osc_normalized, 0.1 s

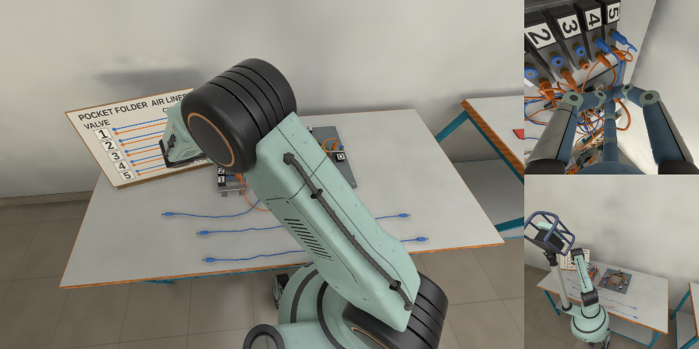R 505 278 955, 55 -47 -69, 54 -43 73, 2, tips 0 -6 142, 10 2 144, -10 2 144. Base. Head -5 60. Camera 34 204 1551, 50 -4 -86, -9 -100 0

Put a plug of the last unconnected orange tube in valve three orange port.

[-0.004, 0.004, -0.086, -0.005, -0.003, 0.004, 1.00, 0.000, 0.000, 0.000, 0.000, 0.000, 0.000, 0.000, 0.000, 0.000, 0.000, 0.000, 0.000, 0.000, 0.000]
